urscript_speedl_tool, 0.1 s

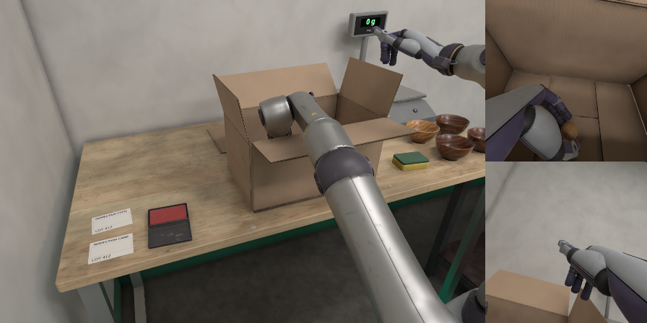R 329 208 809, -58 60 56, -8 -72 69, 0, tips 71 105 88, 24 55 108, 6 56 113, -12 51 107. L 156 512 840, 66 75 2, 55 -47 -68, 39, tips 17 -24 137, 25 -79 138, 6 -79 138, -11 -31 88. Camera 1462, -2 51 86, 100 4 0

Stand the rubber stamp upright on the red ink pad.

speedl(in_tool([0.000, 0.000, 0.000, 0.00, 0.00, 0.00]), a=5) # right
rq_move(255) # right
set_thumb([0.000, 0.000, 0.000]) # right
set_index([0.000, 0.000, 0.000]) # right
set_middle([0.000, 0.000, 0.000]) # right
set_ring([0.000, 0.000, 0.000]) # right
speedl(in_tool([0.000, 0.000, 0.000, 0.00, 0.00, 0.00]), a=5) # left
rq_move(180) # left
set_thumb([-0.001, -0.060, 0.001]) # left
set_index([-0.009, 0.061, -0.002]) # left
set_middle([0.000, 0.051, 0.000]) # left
set_ring([0.000, 0.000, 0.000]) # left
